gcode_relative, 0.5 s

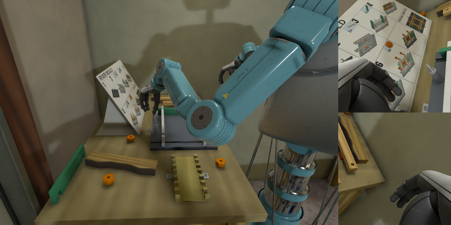R 456 -275 143, 2 0 -100, 97 -26 1, 57, tips 15 11 124, 22 82 126, 4 83 126. L 525 266 115, 5 -1 -100, -100 -4 -5, 27, tips 15 -26 124, 21 -68 125, 4 -68 125. Base. Camera -24 745 431, 62 -67 -41, -73 -68 2

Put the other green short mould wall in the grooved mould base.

T1 G91 G1 X0.0 Y0.0 Z0.0 A0.0 B0.0 C0.0 S57.2
T2 G91 G1 X-6.7 Y115.4 Z-6.0 A0.1 B0.8 C27.9 S26.9
